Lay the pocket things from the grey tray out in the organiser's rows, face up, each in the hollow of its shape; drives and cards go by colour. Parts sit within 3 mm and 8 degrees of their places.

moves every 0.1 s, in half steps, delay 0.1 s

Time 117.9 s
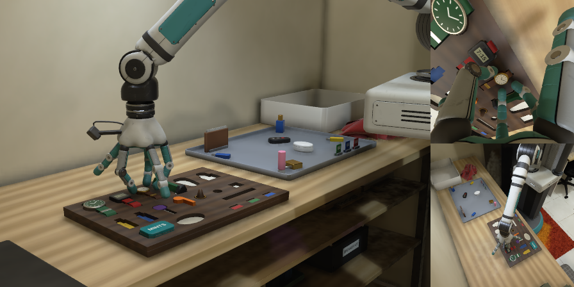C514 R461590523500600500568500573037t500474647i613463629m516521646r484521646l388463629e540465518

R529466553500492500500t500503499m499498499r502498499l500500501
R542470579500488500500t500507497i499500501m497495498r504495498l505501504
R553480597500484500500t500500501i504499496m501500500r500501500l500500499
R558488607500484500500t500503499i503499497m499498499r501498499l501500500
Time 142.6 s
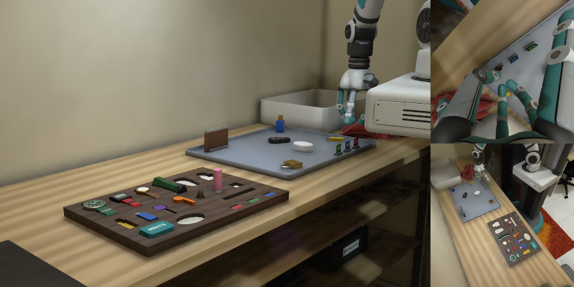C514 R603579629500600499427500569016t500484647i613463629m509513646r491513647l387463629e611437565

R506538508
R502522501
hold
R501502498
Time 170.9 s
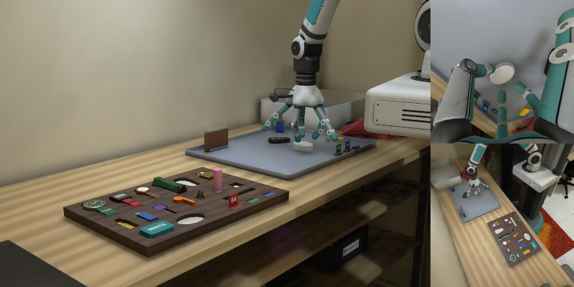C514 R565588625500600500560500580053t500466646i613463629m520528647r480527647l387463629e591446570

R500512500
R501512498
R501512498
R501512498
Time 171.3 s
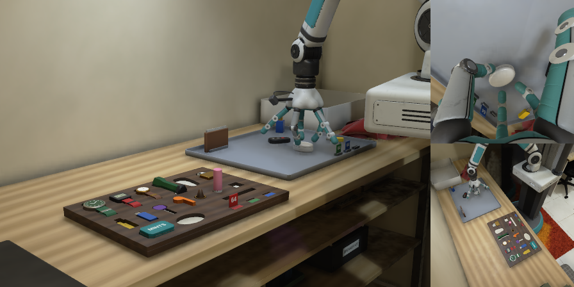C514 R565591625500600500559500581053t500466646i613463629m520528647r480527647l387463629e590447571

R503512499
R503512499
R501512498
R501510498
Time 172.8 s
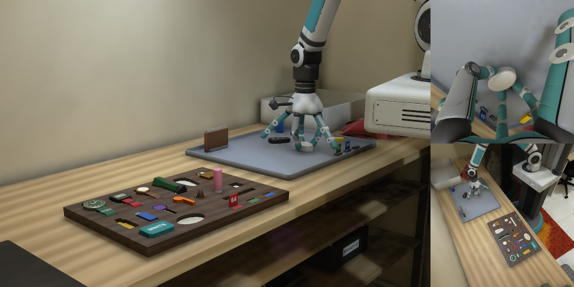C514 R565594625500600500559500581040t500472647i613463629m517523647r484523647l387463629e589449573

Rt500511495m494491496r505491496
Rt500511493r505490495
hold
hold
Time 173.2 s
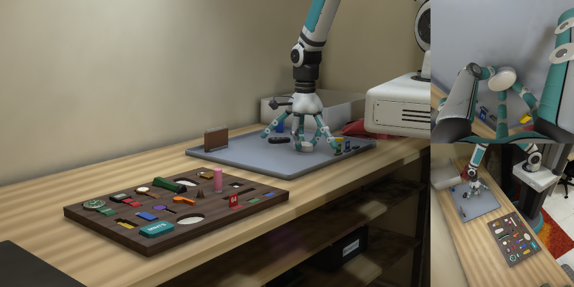C514 R565594625500600500559500581039t500473648i613463629m516522647r484522647l387463629e589449573

R499482496500498500500
R494462486500496500500
R482448463500490500500
R469444440500482500500
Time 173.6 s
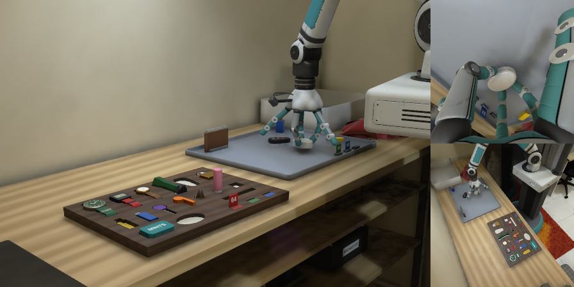C514 R564590624500600500558500582039t500472647i613463629m516522647r484522647l387463629e590446570

R455448416500476500500
R448456401500472500500
R444464394500470500500
R442472391500468500500
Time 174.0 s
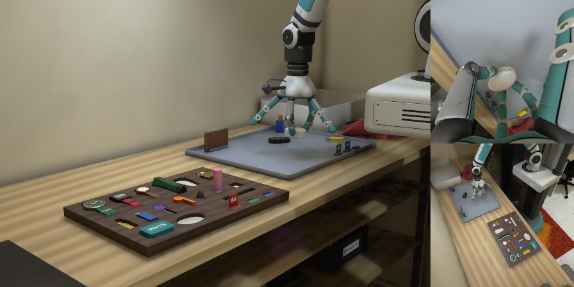C514 R555579608500600500544500590039t500472647i613463629m516522647r484522647l387463629e589436556

R442478391497468501500
R442482391497468501500
R443486389497468501500
R441490389498468499500
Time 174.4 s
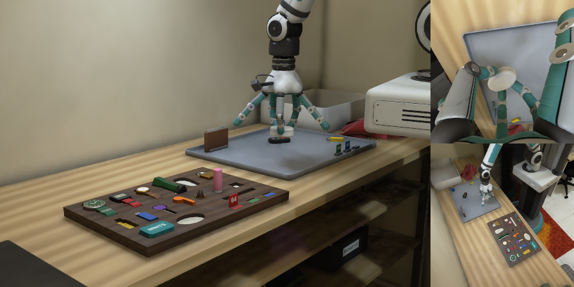C514 R542573584500600500521500598039t500472647i613463629m516522647r484522647l387463629e587431542

R441494389500468500500
R440496391499468502500
R442498391497468501500
R441502389497468501500
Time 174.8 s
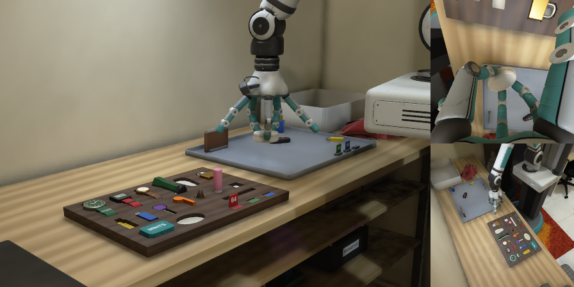C514 R529571561500600501497499600039t500472647i613463629m516522647r484522647l387463629e584429531

R441502389497468501500
R440502391497468501500
R440502391497468501500
R440502391497468501500
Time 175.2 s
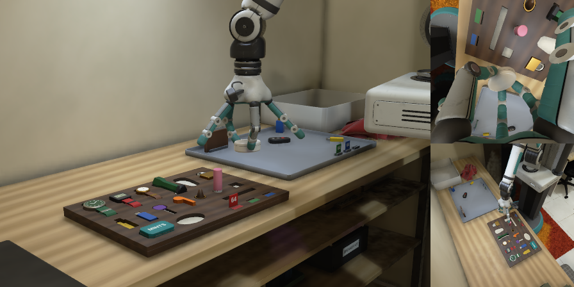C514 R516571537500600501474500597039t500472647i613463629m516522647r484522647l387463629e578430523

R441504389498468499500
R441510389498468499500
R440518391499468502500
R442524393499468502500
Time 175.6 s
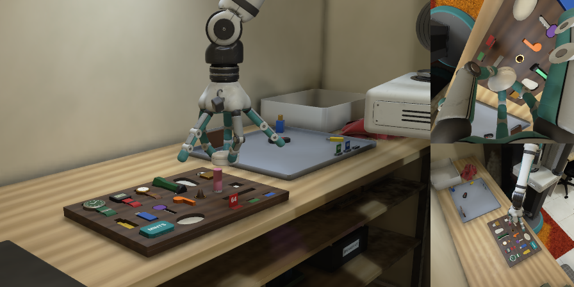C514 R503572513501600500452500588039t500472647i613463629m516522647r484522647l387463629e570434513

R446532401497472501500
R453542411497474501500
R465548432497480501500
R477548453497486501500
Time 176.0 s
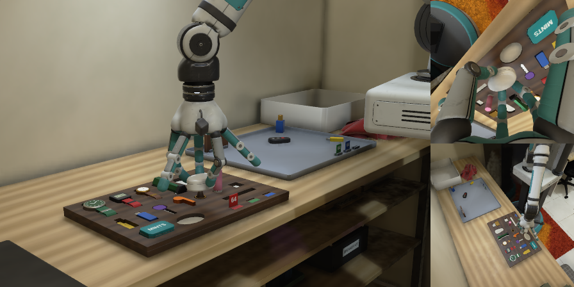C514 R493577494501600500436500577039t500472647i613463629m516522647r484522647l387463629e560442504

R489540475
R495530490499496502500
R499516497
hold
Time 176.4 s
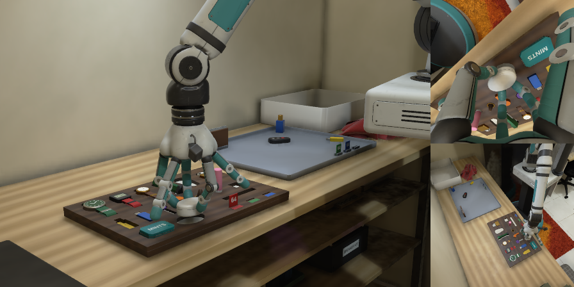C514 R488587484500600500429500570039t500472647i613463629m516522647r484522647l387463629e553449500

hold
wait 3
R503500503
hold
hold
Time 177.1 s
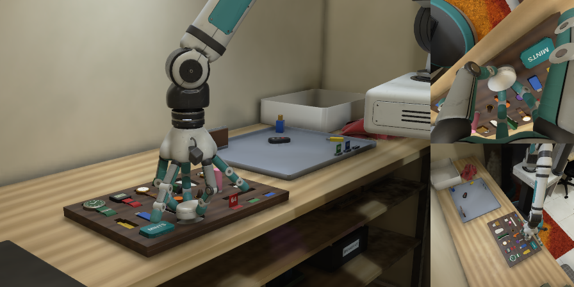C514 R488588485500600500428500570039t500472647i613463629m516522647r484522647l387463629e553449499

hold
R502502501
R502506501
R503510499
R503510499
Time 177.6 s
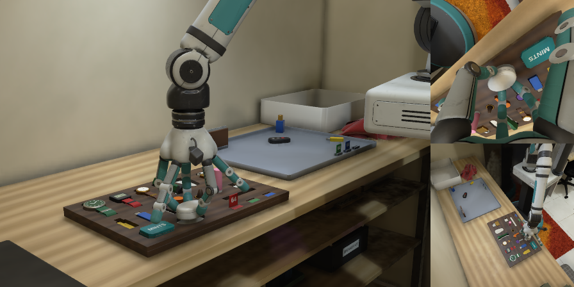C514 R488588485500600500429500570039t500472647i613463629m516522647r484522647l387463629e553450500

R502510501
R502510501
R504508501
hold
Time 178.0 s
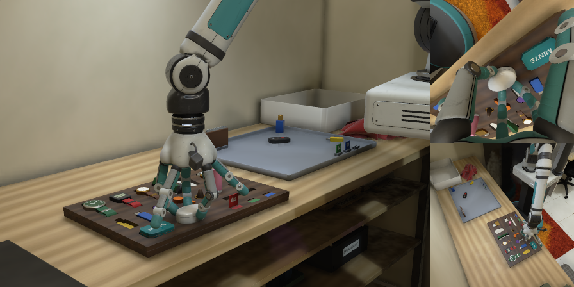C514 R488590485500600500428500570039t500472647i613463629m516522647r484522647l387463629e552451499

hold
R502500501
hold
Rt500501500m500499500r501500500
Rt500501500m500499500r500499500
Rt500499500m500501500r499500500
Rr500500499
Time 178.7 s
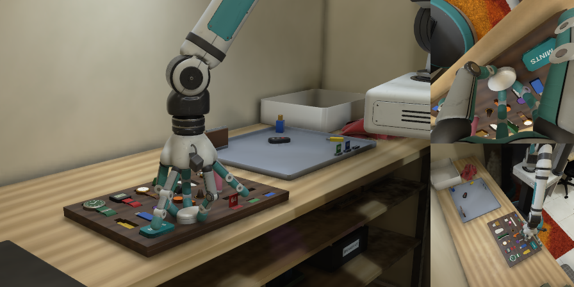C514 R488591485500600500429500570041t500471647i613463629m517523647r483523648l387463629e552451499

Rt500500499m501501499r499501499
Rt500499500
Rt500495500m503504500r497504500
Rt500494499m503504500r497505500
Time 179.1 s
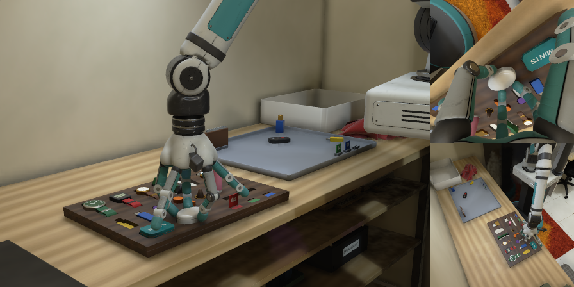C514 R488591485500600500429500570044t500469647i613463629m517524647r483524647l387463629e552451499

Rt500497499r498504500
Rr499502500
R504490501t500504500m497496500r503496500
R503472503
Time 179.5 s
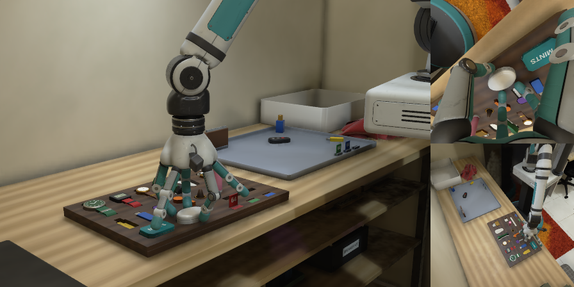C514 R488591485500600500429500570053t500465646i613463629m520527647r480528647l387463629e552451499

R507452517500496500500t500504501m497495500r503495500
R513434538500490500500t500504501m498497500r502496500
R524432564500484500500t500505500
R531442588500476500500t500504498i499500501m497496498r503496498
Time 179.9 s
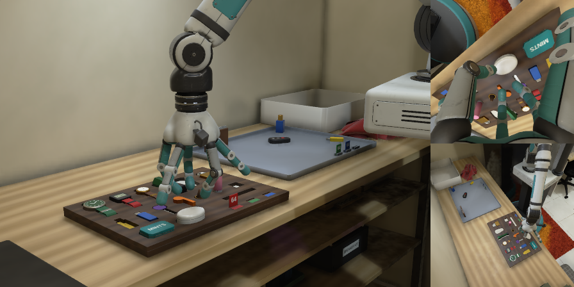C514 R490579490500600500425500566041t500471647i613463629m516522647r483522647l387463629e557445502

R535460606500472500500t500502500i501500500m499499500r501500500
R539480613500470500500
R541494616503468499500t500500501
R540500618503468499500
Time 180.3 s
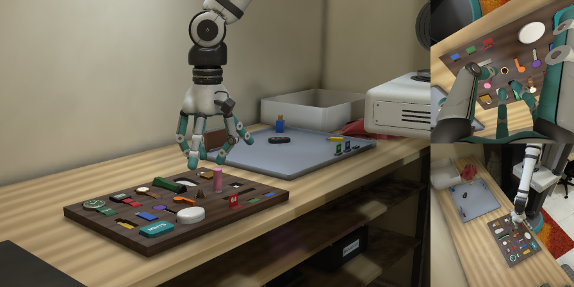C514 R497572513500600499413500549037t500473647i613463629m515521647r485521647l387463629e566436512

R540500618502468501500
R542500618500468500500
R542502618501468498500
R540502618503468499500
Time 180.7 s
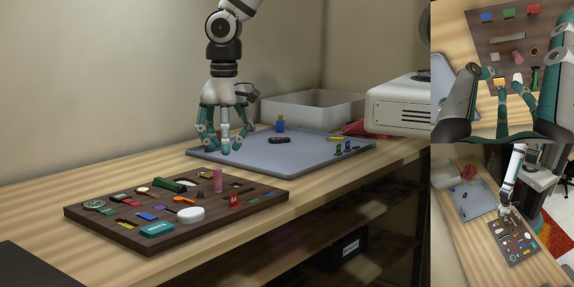C514 R506572538500600499404500527037t500473647i612464630m515521647r485522647l387463629e571434523

R540502618502468501500
R542502618502468501500
R542502618502468501500
R540500618503468499500
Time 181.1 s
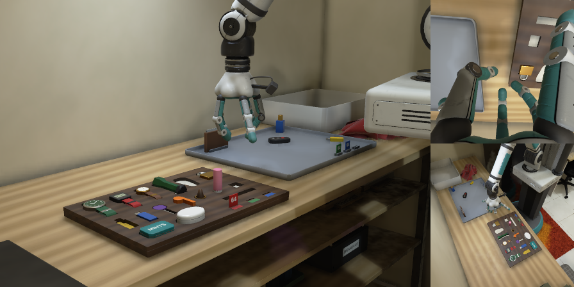C514 R514572564500600499400500503037t500473647i612464630m515521647r485522647l387463629e575434533

R540500618503468499500
R540502618502468501500
R540502618502468501500
R540502618501468498500
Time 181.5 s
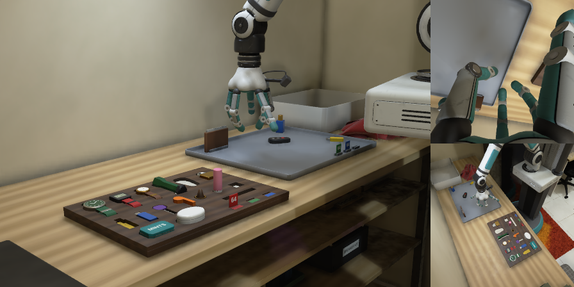C514 R523572589500600499402499479037t500473647i612464630m515521647r485522647l387463629e577436544

R540504618501468498500
R540504618502468501500
R540504618502468501500
R541502616502468501500
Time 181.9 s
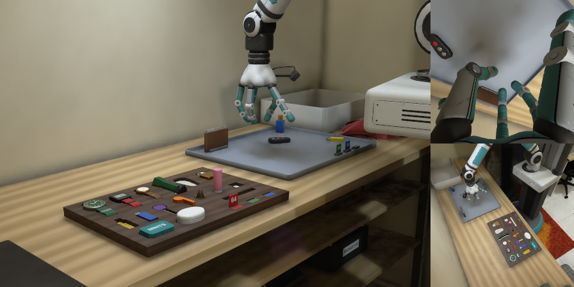C514 R531572614500600499410500457037t500473647i612464630m515521647r485522647l387463629e580441556

R539504615502468501500
R539504615502468501500
R541506616502468501500
R541506616502468501500
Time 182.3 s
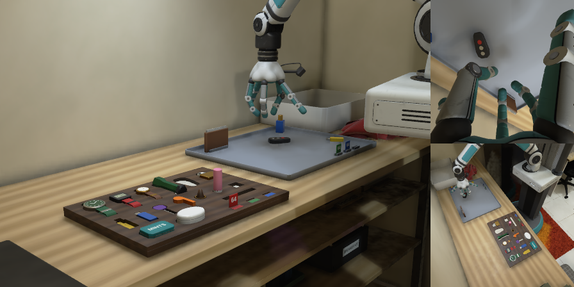C514 R540573640500600499423499436037t500473647i612464630m515521647r485522647l387463629e582449569

R541508616503468499500
R539508615503468499500
R538510611502470501500
R536512604502472501500
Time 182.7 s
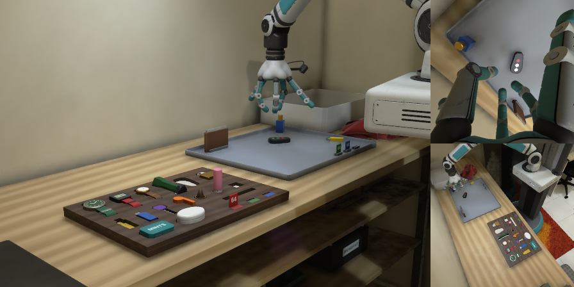C514 R548574665500600499440500420037t500473647i612464630m515521647r485522647l387463629e585462582

R531512592502474501500
R526512576502478501500
R518512554502486501500
R511514531502492501500
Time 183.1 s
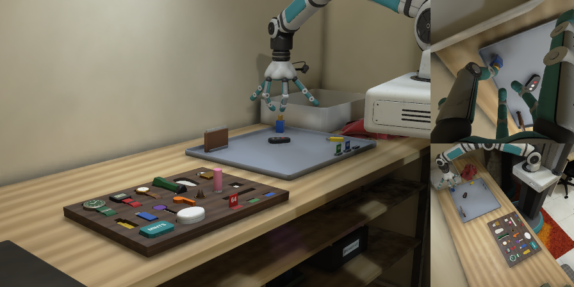C514 R555577684500600499456499410037t500473647i612464630m515521647r485522647l387463629e588480593

R506512513
R501506503
hold
hold
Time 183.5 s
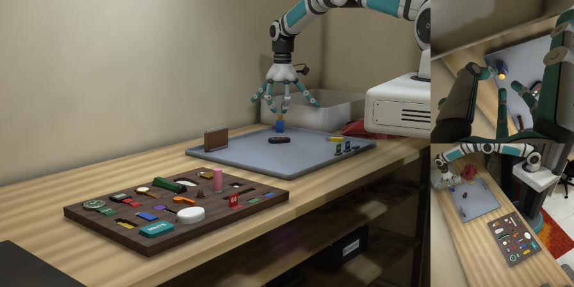C514 R556579687500600500458500409037t500473647i612464630m515521647r485522647l387463629e589487595

hold
hold
hold
R499500496
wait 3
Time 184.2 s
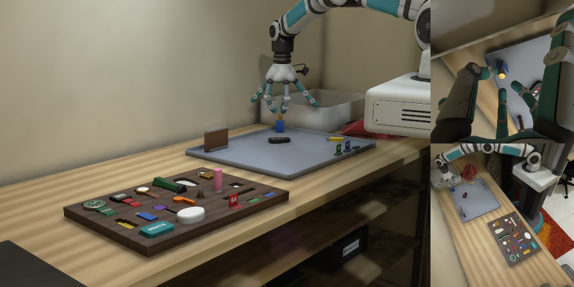C514 R556579687500600500458500409037t500473647i612464630m515521647r485522647l387463629e588487595

R499502497500498500500
R499506497500496500500
R499510496
R501512496
R501512498
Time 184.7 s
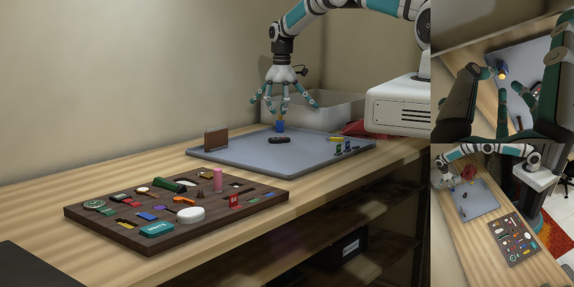C514 R555580686500600500459500409037t500473647i612464630m515521647r485522647l387463629e588488595

R501512498
R501512498i498500501
R501514498i498500502
R501516498
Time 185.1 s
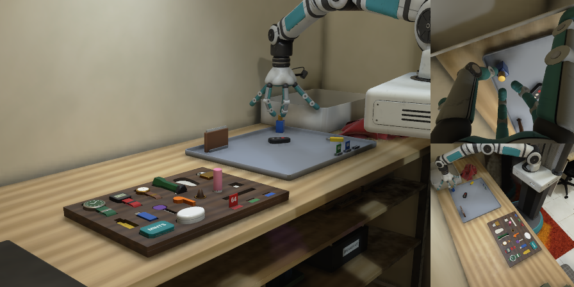C514 R555582686501600500459500409037t500473647i614463628m515521647r485522647l387463629e588489595

R501500498500500500500i497501503
R503496499499500502500i497501503
Ri497502502
R503500497501500504500
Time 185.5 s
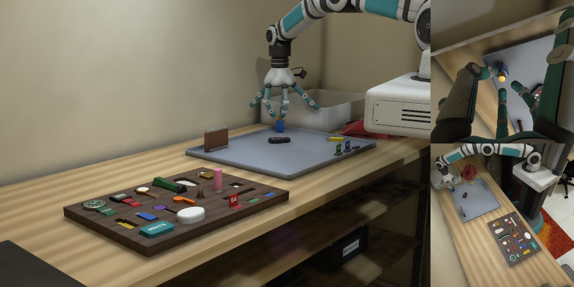C514 R555582687502600500459501409037t500473647i613463629m515521647r485522647l387463629e587490595

Ri501500499
R501500498i501500500
R501498498i500500501
R501492498i499500501
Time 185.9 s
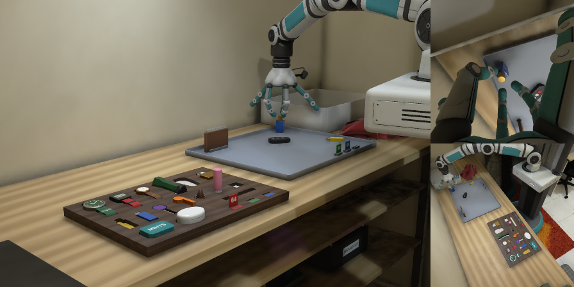C514 R555582686500600500459500409037t500473647i613464629m515521647r485522647l387463629e588489595

R501484498i500499500
R501484498
R501486496i501500499
hold
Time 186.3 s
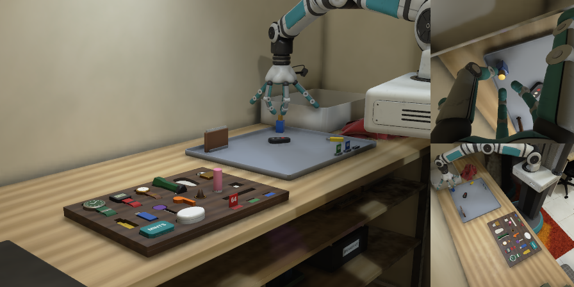C514 R555580687500600500459500409037t500473647i613463629m515521647r485522647l387463629e588488595

R499498497
hold
R501500498
hold
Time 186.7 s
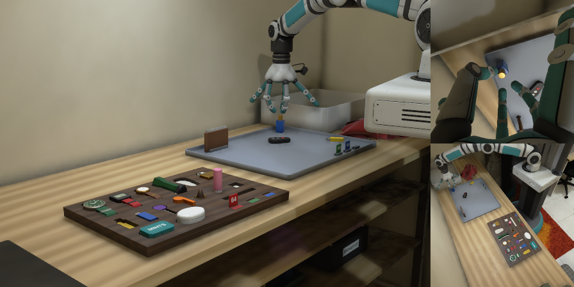C514 R555579686500600500459500409037t500473647i613464629m515521647r485522647l387463629e588487595

hold
hold
R501500496
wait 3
R501502498
R501508498
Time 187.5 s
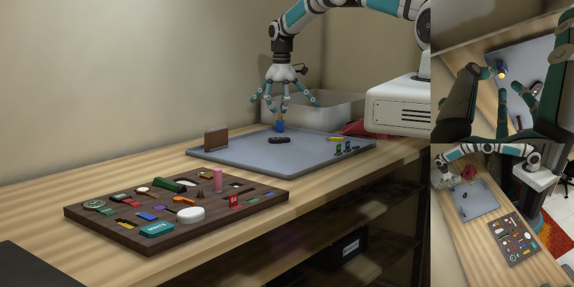C514 R555579686500600500459500409037t500473647i613464629m515521647r485522647l387463629e588487595

R501510498500498500500
R501512498
R501510498
R501510498
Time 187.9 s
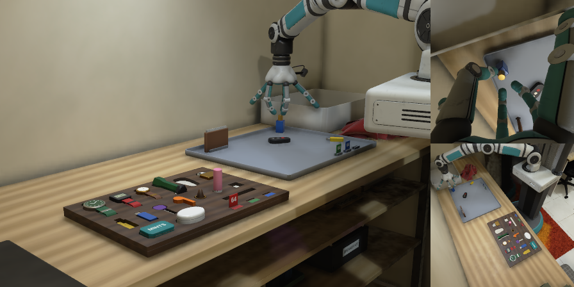C514 R555581686500600500460500408037t500473647i613464629m515521647r485522647l387463629e588488595

R501510498
R501514496
R503516497i497500502
R503516497i496501504
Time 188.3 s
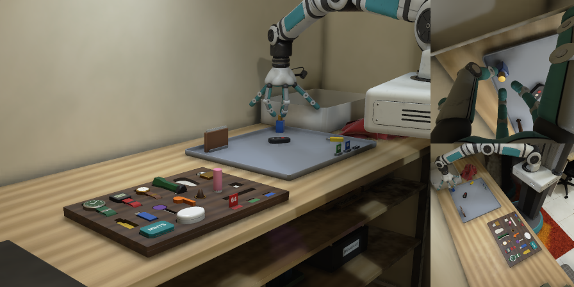C514 R555582686501600500460500408037t500473647i616463626m515521647r485522647l387463629e588490595

R501498498499500502500i495501505
Ri496501505
R503498499i494502506
Ri495502505
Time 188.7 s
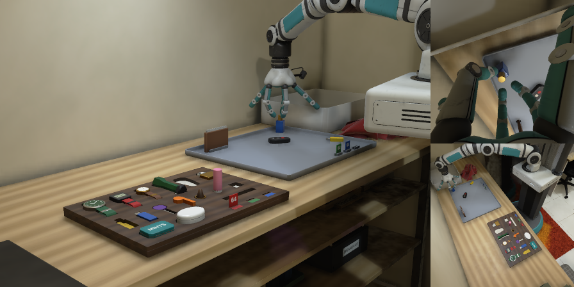C514 R555582686502600500460500408037t500473647i615462627m515521647r485522647l387463629e587490595

R501502498501500503500i497501503
Ri497501503
R501502498501500504500i496502503
R501494498
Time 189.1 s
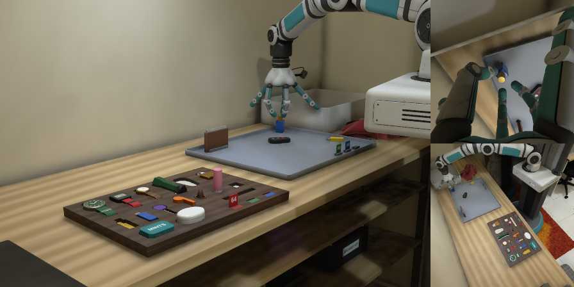C514 R556582686502600500460501408037t500473647i614463628m515521647r485522647l387463629e588490595

R501488498
R499486497i498501502
R501486498i503499498
hold
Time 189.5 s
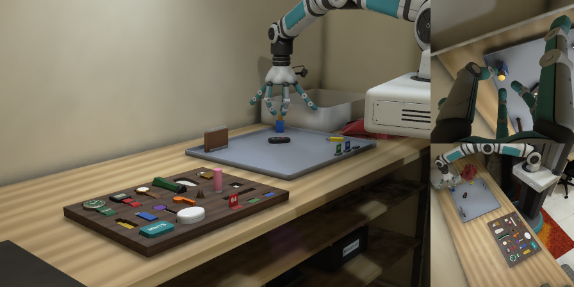C514 R555581686501600500460500408037t500473647i607465634m515521647r485522647l387463629e588488595

hold
Ri504499496
Ri503499497
hold
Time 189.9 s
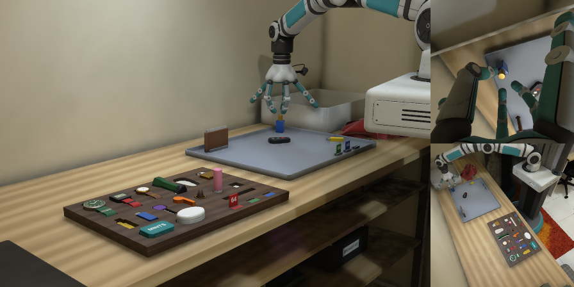C514 R555579687500600500460500408037t500473647i610464631m515521647r485522647l387463629e588487595

hold
hold
R499502497
R499506497
R499508496
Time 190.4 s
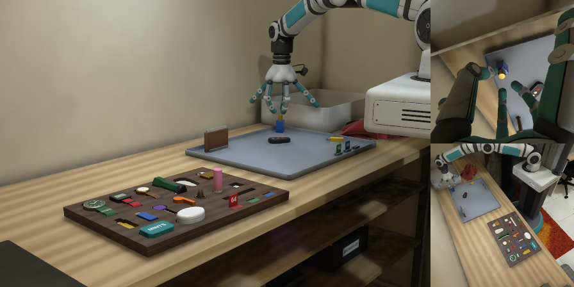C514 R555580687500600500460500408037t500473647i613464629m515521647r485522647l387463629e588487595

R501510496
R501510498
R501512498
R501510498
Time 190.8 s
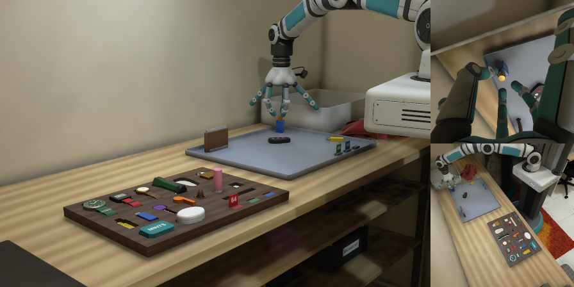C514 R555582686500600500460500408037t500473647i613464629m515521647r485522647l387463629e588488595

R501510498
R501510496
R501510496
R501510498
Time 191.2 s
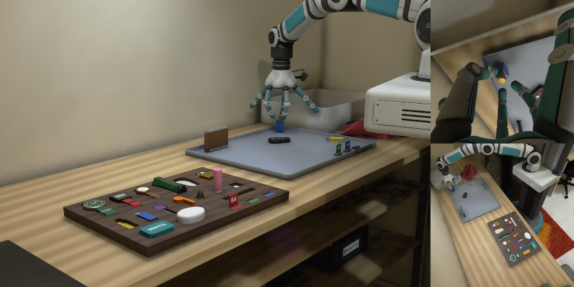C514 R555584686500600500460500408037t500473647i613464629m515521647r485522647l387463629e588490595

R501512498
R501512498
R501510498
R501510498
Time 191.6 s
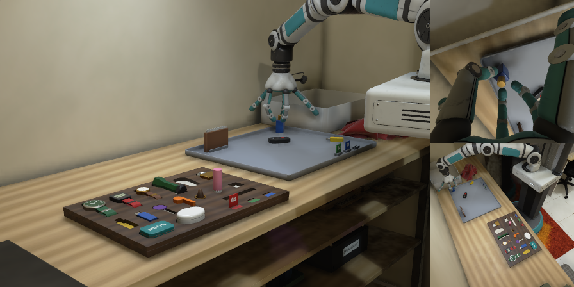C514 R555586686500600500460500408037t500473647i613464629m515521647r485522647l387463629e588491596

R501510498
R501510498
R501510498
R501510496
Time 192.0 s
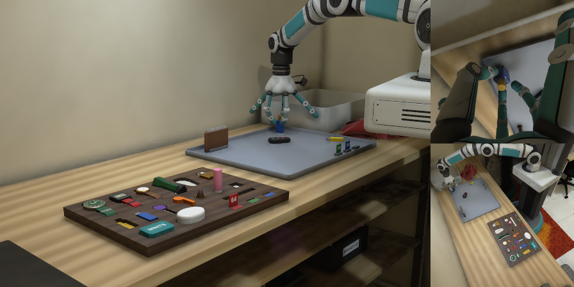C514 R555589687500600500460500408037t500473647i613464629m515521647r485522647l387463629e588493596

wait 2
R501500498
hold
Rt500508500m496494500r504494500
hold
